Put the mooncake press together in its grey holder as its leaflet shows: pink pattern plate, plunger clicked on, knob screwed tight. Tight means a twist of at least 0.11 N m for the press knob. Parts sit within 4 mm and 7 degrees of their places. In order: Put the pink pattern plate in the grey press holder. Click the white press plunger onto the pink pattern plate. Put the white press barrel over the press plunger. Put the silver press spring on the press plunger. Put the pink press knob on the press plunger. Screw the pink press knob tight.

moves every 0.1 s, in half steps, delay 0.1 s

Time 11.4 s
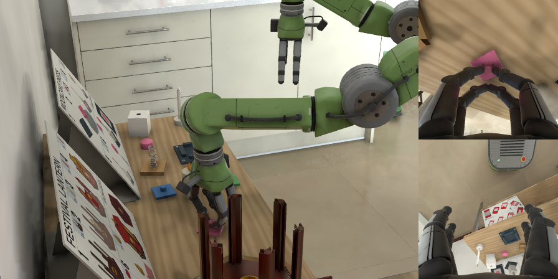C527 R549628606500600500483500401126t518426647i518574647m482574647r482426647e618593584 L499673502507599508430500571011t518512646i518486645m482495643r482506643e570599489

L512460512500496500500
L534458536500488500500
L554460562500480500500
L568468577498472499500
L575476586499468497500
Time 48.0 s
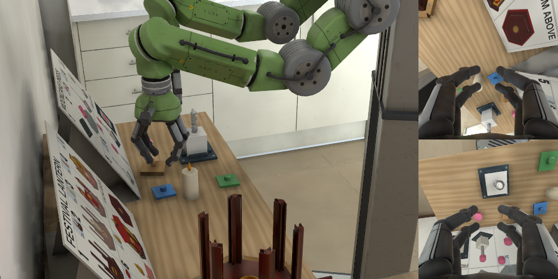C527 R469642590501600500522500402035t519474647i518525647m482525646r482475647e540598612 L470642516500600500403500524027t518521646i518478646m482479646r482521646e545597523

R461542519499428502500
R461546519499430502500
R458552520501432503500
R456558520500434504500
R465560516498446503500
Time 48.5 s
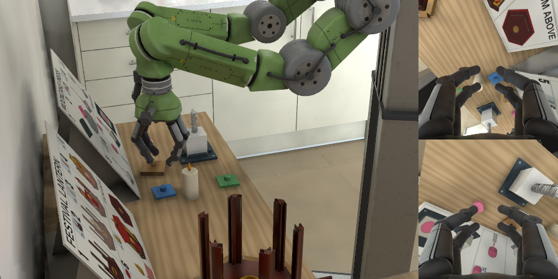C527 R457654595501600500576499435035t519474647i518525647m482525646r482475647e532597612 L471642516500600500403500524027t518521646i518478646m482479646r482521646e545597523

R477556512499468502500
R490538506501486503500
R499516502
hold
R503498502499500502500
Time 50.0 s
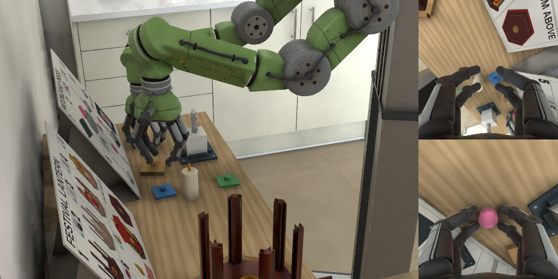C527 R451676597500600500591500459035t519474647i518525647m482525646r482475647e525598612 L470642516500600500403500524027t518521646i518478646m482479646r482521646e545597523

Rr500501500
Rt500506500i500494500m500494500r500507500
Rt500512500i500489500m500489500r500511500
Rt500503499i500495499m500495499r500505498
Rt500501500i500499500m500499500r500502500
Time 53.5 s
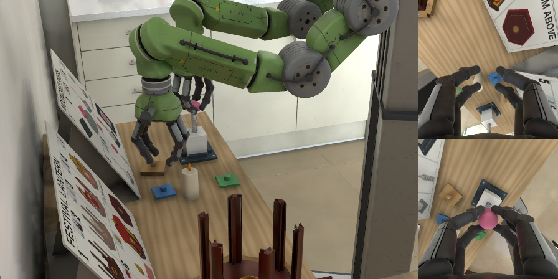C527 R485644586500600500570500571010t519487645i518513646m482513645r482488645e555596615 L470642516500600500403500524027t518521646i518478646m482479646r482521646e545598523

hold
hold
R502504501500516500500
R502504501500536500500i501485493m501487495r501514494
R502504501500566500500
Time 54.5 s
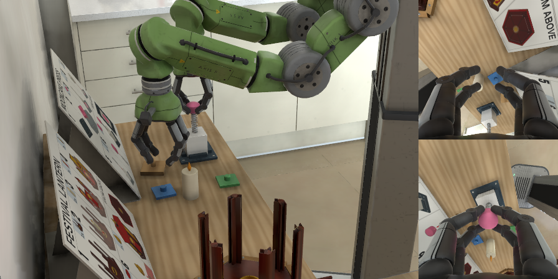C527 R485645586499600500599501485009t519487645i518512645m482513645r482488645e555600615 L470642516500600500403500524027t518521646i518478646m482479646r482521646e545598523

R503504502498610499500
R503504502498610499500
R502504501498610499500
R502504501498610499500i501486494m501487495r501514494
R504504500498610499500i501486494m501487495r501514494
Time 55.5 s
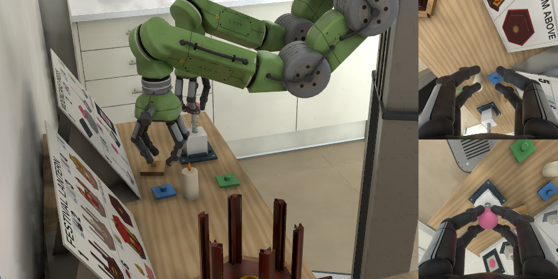C527 R485645585499600500447500415009t519487645i518512645m482513645r482488645e553607614 L470642516500600500403500524027t518521646i518478646m482479646r482521646e545598523

R503502502500610500500i501486494m501487495r501514494e500504500
R503502502500610500500i501486494m501487495r501514494e500498500
R503504499500610500500i502486494m502487495r502514494
R504504500499606502500i502486494m502487495r502514494
R503502502499582502500i502486494m502487495r502514494
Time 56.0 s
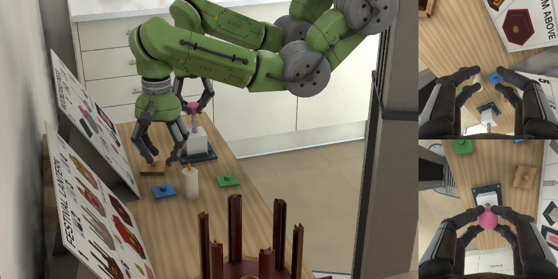C527 R485645585500600500400500498009t519487645i518512645m482513645r482488645e552608614 L471642516500600500403500524027t518521646i518478646m482479646r482521646e545598523

R503502502498554499500i502486494m502487495r502514494
R502502501498528499500i502486494m502487495r502514494
R502502501500510500500i502486494m502487495r502514494
Ri502486494m502487495r502514494
Ri502486494m502487495r502514494
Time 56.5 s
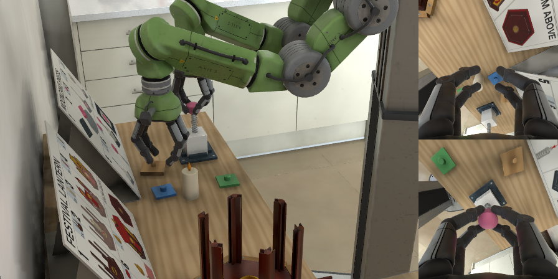C527 R485645586500600500405500532009t519487645i518512645m482513645r482488645e552609614 L470642516500600500403500524027t518521646i518478646m482479646r482521646e545598523

Rt499507497i501489495m501490496r501511495
Rt500502499i500496499m500497499r500504499
R503502502500502500500t500499500i500501500m500501500r500499500
Rt500499500i500501500m500501500r500499500
R503504499500498500500t500498500i500502500m500502500r500498500
R503502499500482500500t500498500i500502500m500502500r500498500
R502500501500464500500t500494500i500507500m500506500r500492500
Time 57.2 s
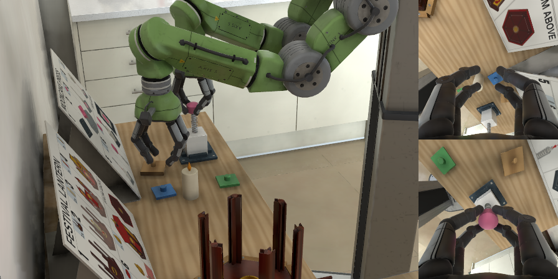C527 R485645586500600500405500530014t519485645i518515646m482516645r482486646e552609614 L470642516500600500403500524027t518521646i518478646m482479646r482521646e545598523

R502500501500432500500t499492501i500510501m500509501r500489501
R503500502500404500500m500507501r500491501
R503498502500390500500i500504501r500495501
R502498501502388501500i500501500r500499500
R502498501502386501500t500499501
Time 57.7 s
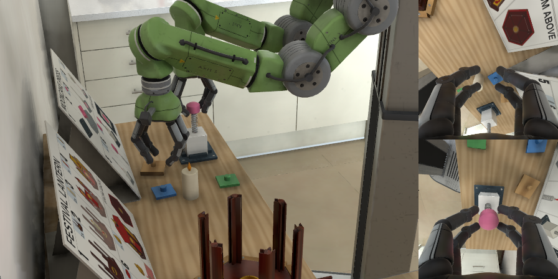C527 R485645586500600500410500456032t518477646i518525647m482524646r482476647e553608614 L470642516500600500403500524027t518521646i518478646m482479646r482521646e545598523

R503500499500386500500
R502500501500386500500
R502500501500388500500
R502498501500388500500
R502498501502388501500
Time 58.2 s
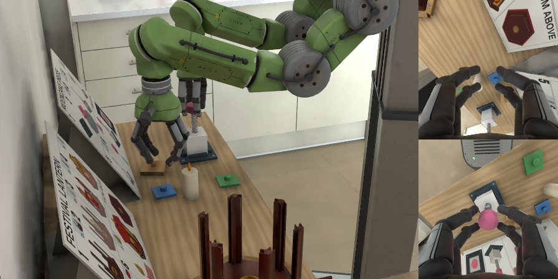C527 R485646586500600500492500400032t518476647i518524647m482524646r482476646e554605614 L470642516500600500403500524027t518521646i518478646m482479646r482521646e545598523

R502498501502386501500
R503498499500386500500
R502500501500388500500
R502500501500388500500
R502500501502386501500
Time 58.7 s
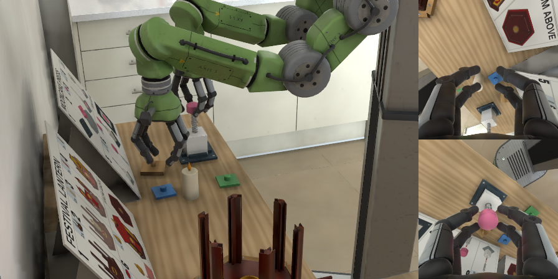C527 R485646586500600500582500443032t518476647i518524647m482524646r482476646e554602615 L470642516500600500403500524027t518521646i518478646m482479646r482521646e545598523

R502498501502386501500
R503498499500386500500
R503498499500388500500
R502498501499388502500
R502500501499386502500
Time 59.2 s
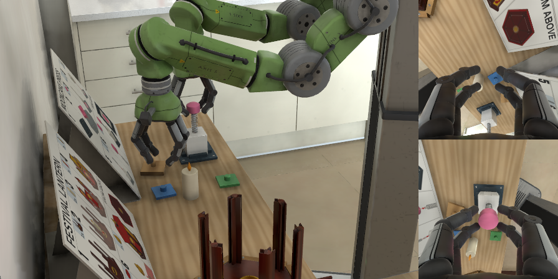C527 R485645585500600500591500542032t518476647i518524647m482524646r482476646e555598615 L470642516500600500403500524027t518521646i518478646m482479646r482521646e545598523

R502500501500386500500
R503500502502388501500
R502498501502388501500
R502498501500392500500
R503494499500416500500
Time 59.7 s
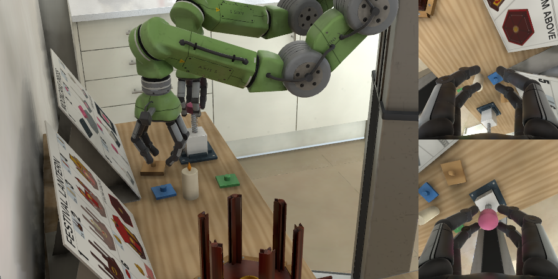C527 R485645586500600500510500599032t518476647i518524647m482524646r482476646e556594615 L470642516500600500403500524027t518521646i518478646m482479646r482521646e545598523

R502490501499446502500
R502492501500474500500
R502496501500492500500
hold
hold
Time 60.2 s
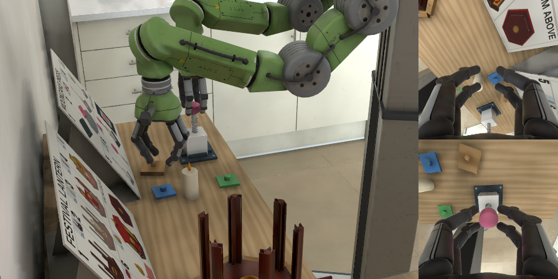C527 R485644586500600500476500597032t518476647i518524647m482524646r482476646e556592615 L470642516500600500403500524027t518521646i518478646m482479646r482521646e545598523

Rt500506499i500495500m500495500r500505500
Ri500490500m500490500r500510500
Ri500494500
Rt500504500i500495500m500496500r500505500
Rt500504500i500496500m500500501r500503500
R502500501500502500500i500499500m500501500
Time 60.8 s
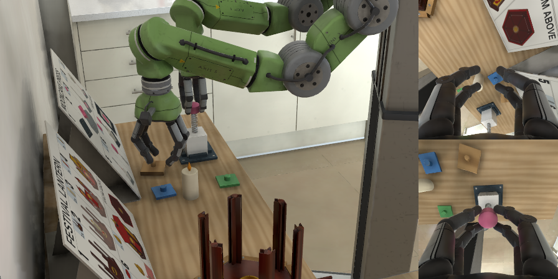C527 R485644586500600500476500597020t518482646i518517647m482516647r482484647e556592615 L470642516500600500403500524027t518521646i518478646m482479646r482521646e545598523

R502502501500516500500t500502499i500495498m500494498r500505498
R502504501500536500500t500506497i500488495m500486494r500511495
R502502501500568500500t500510495i500482492m500480491r500517492
R502502501500596500500t500510496m500483493
R503500499499610502500i500484494r500517494
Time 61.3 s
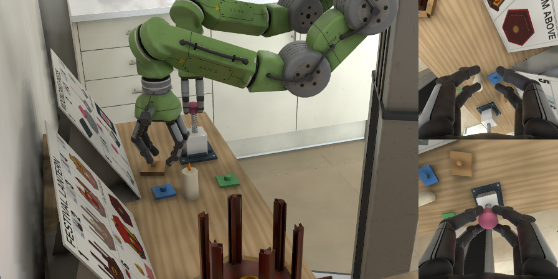C527 R485645586500600500503500600013t519485645i518514645m482513645r482486645e556593615 L470642516500600500403500524027t518521646i518478646m482479646r482521646e545598523

R503498499499612502500t500509497r500516494
R503500499498612499500
R502500501498612499500t499510496r500517493
R502500501500612500500
R502498501500612500500
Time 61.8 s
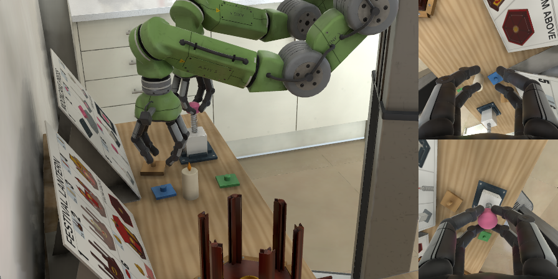C527 R485645586500600500587500550010t519486645i518513645m482511645r482487645e555597615 L470642516500600500403500524027t518521646i518478646m482479646r482521646e545598523

R502498501498612499500
R502498501498612499500
R503500499500614500500
R503500499500612500500
R502498501499612502500
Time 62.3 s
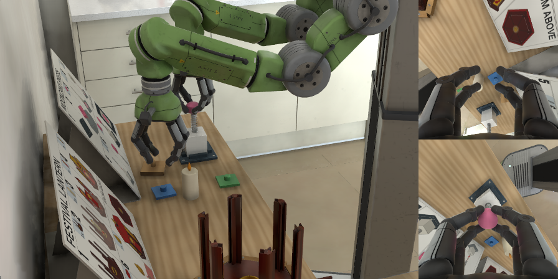C527 R485645586500600500587500452011t519486645i518513645m482512645r482488645e554601615 L470642516500600500403500524027t518521646i518478646m482479646r482521646e545598523

R502498501499612502500
R502498501498612499500
R502500501498612499500
R502500501500614500500
R502498501500612500500
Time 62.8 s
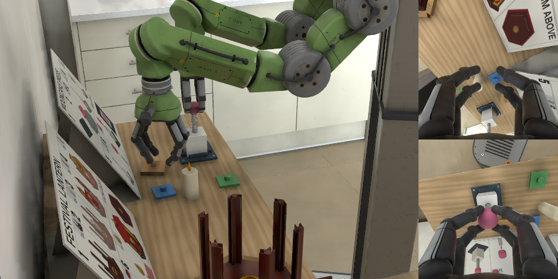C527 R485645586500600500504500400011t519486645i518513645m482512645r482488645e553605614 L470642516500600500403500524027t518521646i518478646m482479646r482521646e545598523

R502498501500612500500
R502498501499612502500
R503498499497612501500e498504499
R504500500498612499500
R503500502500612500500e498500499
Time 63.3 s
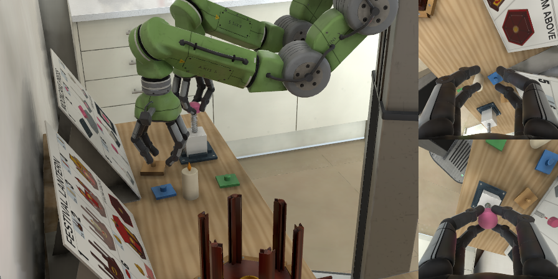C527 R485645585500600500416500446011t519486645i518513645m482512645r482488645e553608614 L470642516500600500403500524027t518521646i518478646m482479646r482521646e545598523

R502500501500608500500
R502498501500584500500i500484493m500485494
R502498501499554502500
R502498501499526502500
hold
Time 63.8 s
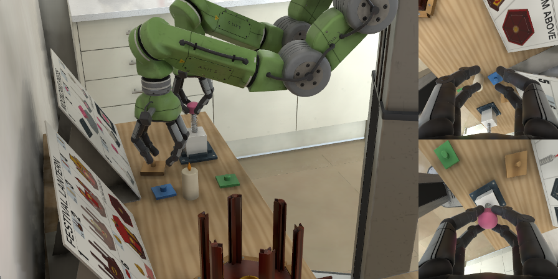C527 R485645586500600500403500524010t519486645i518513645m482511645r482488645e552609614 L470642516500600500403500524027t518521646i518478646m482479646r482521646e545598523

hold
Rt499507497i500488495m500489495r500513495
R503498499500500500500t500502500i500496499m500496499r500504499
Rt500499500i500501500m500501500r500499500
R502500501500498500500t500499500i500501500m500501500r500499500
R502500501500484500500t500498500i500502500m500502500r500499500
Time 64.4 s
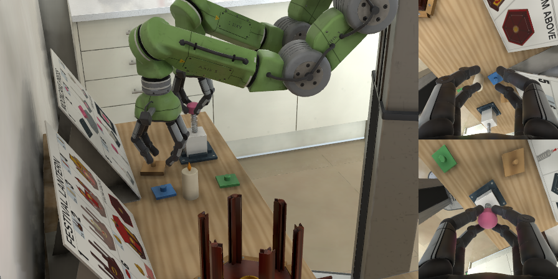C527 R485645586499600500404499528013t519485646i518514646m482512646r482486646e552609614 L470642516500600500403500524027t518521646i518478646m482479646r482521646e545598523

R502500501500464500500t500498500i500502500m500502500r500498500
R503500502500434500500t499493500i500506500m500508500r500493500
R503498502500408500500t499490500i500509500m500512500r500489500
R503498499500396500500i500509501m500514501
R503498499500394500500t500497501i500505501m500507501r500495501
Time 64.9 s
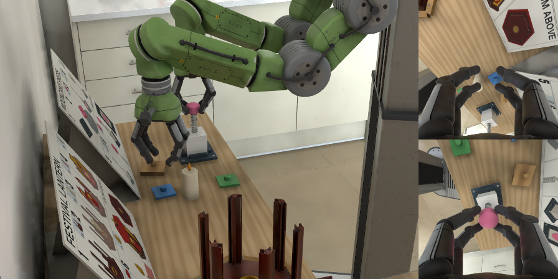C527 R485645586500600500401500483026t519478646i518520646m482519645r482480646e553608614 L470642516500600500403500524027t518521646i518478646m482479646r482521646e545598523

R502500501500396500500m500501501
R502500501502396501500i500499500
R502500501502394501500i500499500
R502498501502394501500
R502498501500396500500
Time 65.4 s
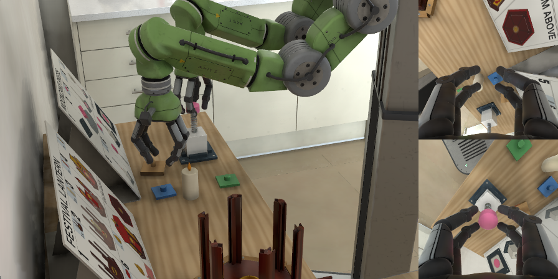C527 R485645586499600500458500409033t519475647i518525647m482525647r482475647e553605614 L470642516500600500403500524027t518521646i518478646m482479646r482521646e545598523

R502500501501394498500
R502500501500394500500
R502498501502394501500
R503498499502396501500
R503498499500394500500
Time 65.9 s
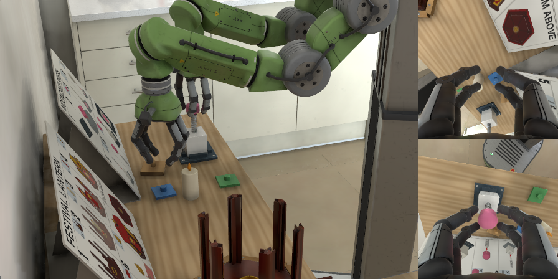C527 R485645586500600500551500414033t519475647i518524647m482524647r482475647e554602614 L470642516500600500403500524027t518521646i518478646m482479646r482521646e545598523

R502498501500394500500
R502500501500396500500
R502500501502396501500
R502498501499394502500
R502498501499394502500
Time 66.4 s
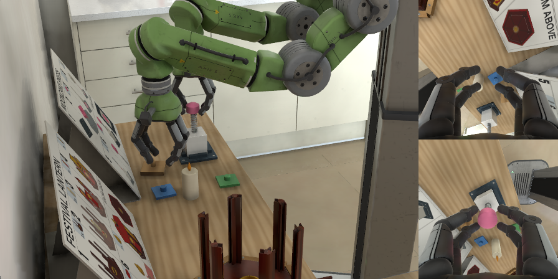C527 R485645586500600500600500493033t519475647i518524647m482524647r482475647e555599615 L470642516500600500403500524027t518521646i518478646m482479646r482521646e545598523

R503500502500394500500
R504498500502394501500
R502498501502394501500
R502498501500396500500
R502498501500396500500
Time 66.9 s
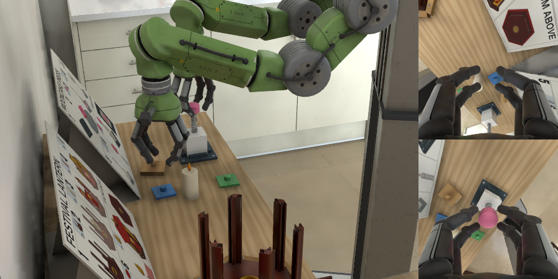C527 R485645586500600500562500579033t519475647i518524647m482524647r482475647e555595615 L470642516500600500403500524027t518521646i518478646m482479646r482521646e545598523

R502498501499394502500
R502500501499398502500
R503498499500420500500
R503496499502448501500
R502496501502474501500
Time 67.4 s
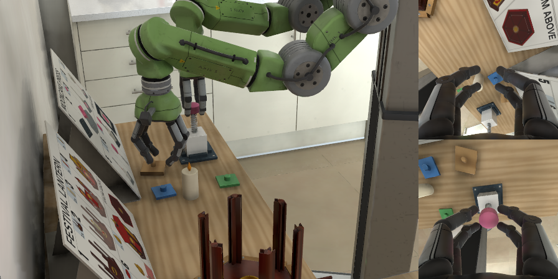C527 R485645586500600500477500597033t519475647i518524647m482524647r482475647e556592615 L470642516500600500403500524027t518521646i518478646m482479646r482521646e545598523

R502498501500492500500
hold
hold
R502498501t500503500i500497500m500497500r500503500
Rt500508500i500491500m500492500r500506500
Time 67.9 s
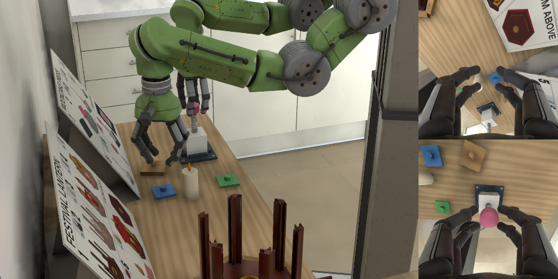C527 R485645586500600500466500594033t519475647i518524647m482524647r482475647e556591615 L470642516500600500403500524027t518521646i518478646m482479646r482521646e545598523

Ri500495500m500493500
Ri500495500r500506500
Rt500504500i500495500m500495500r500506500
R502500501500502500500t500502499i500496499m500496499r500504499
R502502501500516500500t500506498i500491497m500492497r500507497
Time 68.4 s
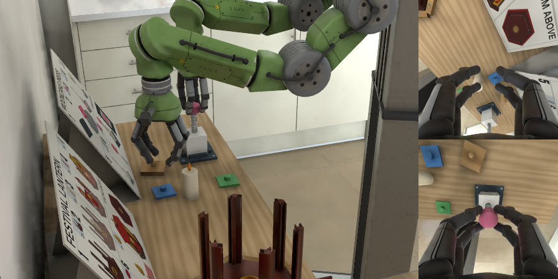C527 R485644586500600500467500594017t519484647i518517647m482516647r482484647e556591615 L470642516500600500403500524027t518521646i518478646m482479646r482521646e545598523

R502504501499536502500t500508496i500489495m500489495r500510495
R502502501499566502500t500508497i500489496r500510496
R502500501500590500500i500490496m500490496
R503498499498604499500
R503498499498606499500t500507497i500489496m500489496r500511496
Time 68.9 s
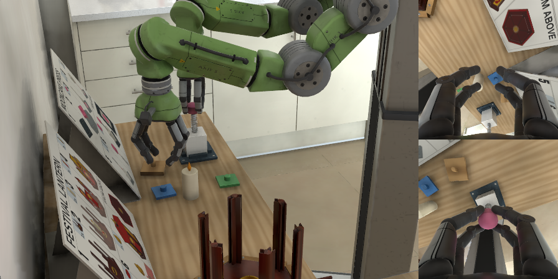C527 R485645586500600500520500598011t519487645i518513645m482513645r482487645e556593615 L470642516500600500403500524027t518521646i518478646m482479646r482521646e545598523

R502500501500606500500t499509496i500487495m500488495r500513495
R502500501500606500500m500487494
R503498499500606500500m500487495
R502498501500606500500
R502498501500604500500
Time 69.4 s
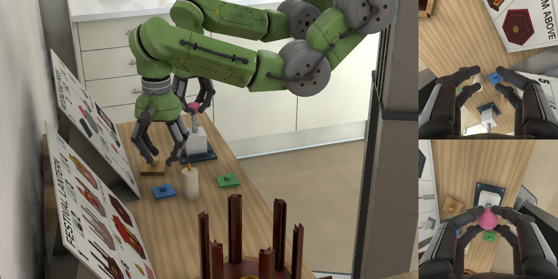C527 R485645586500600500592500539010t519487645i518513645m482513645r482487645e555597615 L470642516500600500403500524027t518521646i518478646m482479646r482521646e545598523

R502500501498606499500
R503498499497606501500
R502498501500606500500
R502498501500604500500
R502498501500604500500
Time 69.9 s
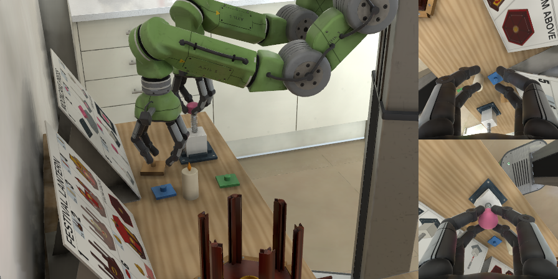C527 R485645586500600500584500446010t519487645i518513645m482513645r482487645e555601615 L470642516500600500403500524027t518521646i518478646m482479646r482521646e545598523

R503500499498606499500
R503500499498606499500
R502500501500606500500
R502498501500606500500
R503498502500606500500
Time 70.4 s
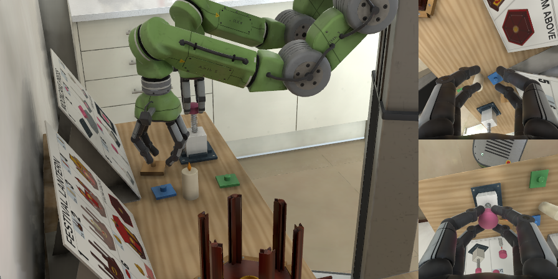C527 R485645586500600500503500400010t519487645i518513645m482512645r482487645e554604614 L470642516500600500403500524027t518521646i518478646m482479646r482521646e545598523

R503498502500606500500
R503498499497606501500
R503498499497604501500
R502498501500604500500
R502500501500606500500
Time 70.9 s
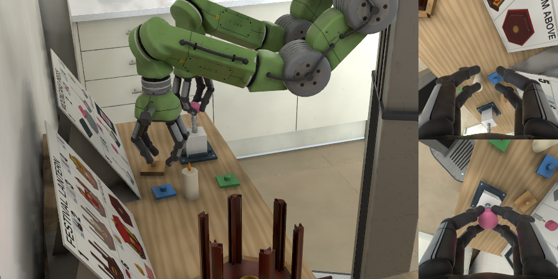C527 R485645586499600500420500440010t519487645i518513645m482512645r482487645e553607614 L470642516500600500403500524027t518521646i518478646m482479646r482521646e545598523

R502500501498606499500
R502498501498600499500
R502498501500580500500
R503498499499552502500
R503498499499526502500
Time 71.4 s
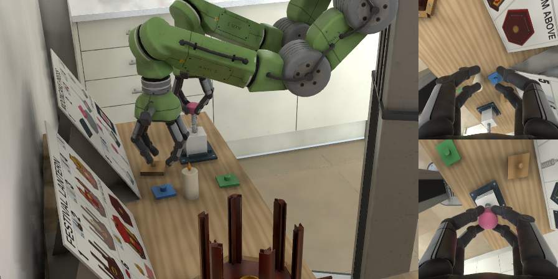C527 R485645586500600501402500521010t519487645i518513645m482512645r482487645e552609613 L470642516500600500403500524027t518521646i518478646m482479646r482521646e545598523

Rt500507497i500490496m500489495r500510496
Rt500505498i500493497m500492497r500507497
hold
Rt500504499i500494498m500494498r500506498
Rt500502499i500498499m500498499r500502499
Rt500500499i500501500m500501500r500500501
Rt500499500i500501500m500501500r500499500
R502498501500498500500t500498500i500501500m500502500r500498500
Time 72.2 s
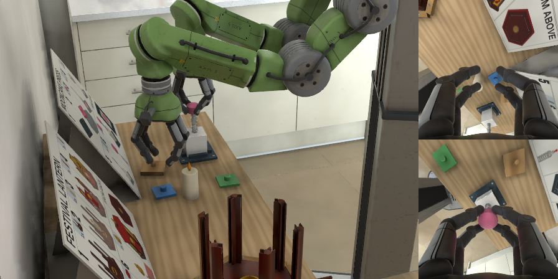C527 R485645585499600500404499527013t519486645i518515646m482514645r482486646e552610614 L470642516500600500403500524027t518521646i518478646m482479646r482521646e545598523

R502498501500484500500t500497500i500502500m500502500r500498500
R503500502500464500500t500494500i500506500m500507500r500494500
R503500502500432500500t499491501i500509501m500510501r500491501
R502498501500404500500t499493501i500508501m500508501
R502498501500390500500
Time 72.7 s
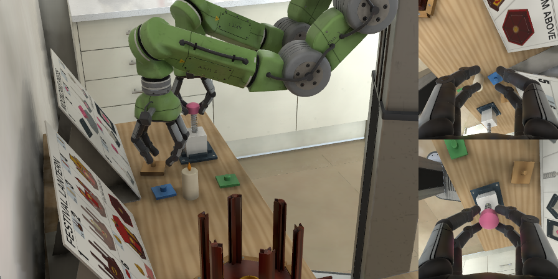C527 R485645586500600500400500491028t519478646i518521646m482522646r482479646e552609614 L470642516500600500403500524027t518521646i518478646m482479646r482521646e545598523

R502500501500386500500i500502500r500498500
R502500501500386500500
R502498501502388501500
R502498501502388501500
R503498499500386500500
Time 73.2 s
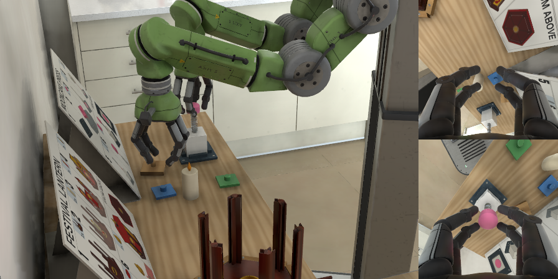C527 R485645586500600500457500410033t518476646i518525646m482524646r482475646e553607614 L470642516500600500403500524027t518521646i518478646m482479646r482521646e545598523

R503500499500386500500
R502500501502388501500
R502498501502386501500
R502498501500386500500
R502500501500388500500
